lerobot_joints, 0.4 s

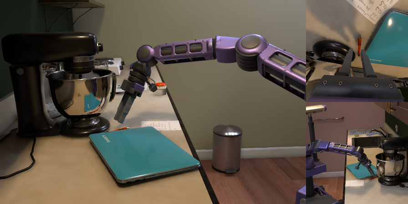R joints 7 66 57 51 -26 64 -56, 682 278 49, 7 49 -87, -99 14 0, 25. Torso joints 83. Camera -205 821 388, 76 -60 -26, -62 -78 -1
{"j1.pos": 7.1, "j2.pos": 66.0, "j3.pos": 56.8, "j4.pos": 50.5, "j5.pos": -26.0, "j6.pos": 64.0, "j7.pos": -56.0, "grip.pos": 32, "t1.pos": 83.1}

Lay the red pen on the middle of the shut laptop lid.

{"j1.pos": 6.0, "j2.pos": 66.9, "j3.pos": 57.0, "j4.pos": 48.7, "j5.pos": -26.1, "j6.pos": 65.3, "j7.pos": -57.7, "grip.pos": 32, "t1.pos": 83.0}
